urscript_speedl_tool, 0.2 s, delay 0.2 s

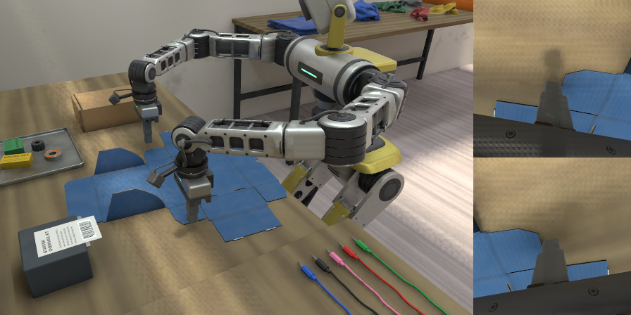R -261 576 1078, -2 100 -2, -42 1 91, 0. L -91 575 707, -3 100 0, -41 -1 91, 0. Base. Camera 607, 1 51 86, 100 -1 0

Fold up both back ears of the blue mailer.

speedl(in_tool([-0.002, 0.001, 0.023, 0.00, 0.00, 0.00]), a=5) # right
rq_move(255) # right
speedl(in_tool([-0.002, -0.002, 0.025, 0.00, 0.00, 0.00]), a=5) # left
rq_move(255) # left
set_base([0.000, 0.000, 0.00])
